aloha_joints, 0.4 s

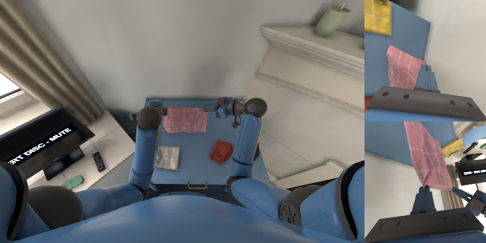R joints 9 11 127 50 -100 -38, 527 -120 477, 48 68 -55, -82 57 0, 2. L joints -21 8 138 -16 -100 -78, 521 109 478, 75 0 -67, 67 0 75, 2. Torso joints 679. Base. Head 0 56. Camera 101 0 987, 56 0 -83, 0 -100 0
[-0.371, 0.139, 2.410, -0.280, -1.737, -1.364, 0.02, 0.164, 0.193, 2.219, 0.869, -1.745, -0.656, 0.02, 0.679, 0.000, 0.000, 0.000, 0.000, 0.981]

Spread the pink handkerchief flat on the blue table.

[-0.371, 0.139, 2.410, -0.281, -1.737, -1.363, 0.00, 0.165, 0.193, 2.219, 0.869, -1.747, -0.655, 0.00, 0.679, 0.000, 0.000, 0.000, 0.000, 0.982]
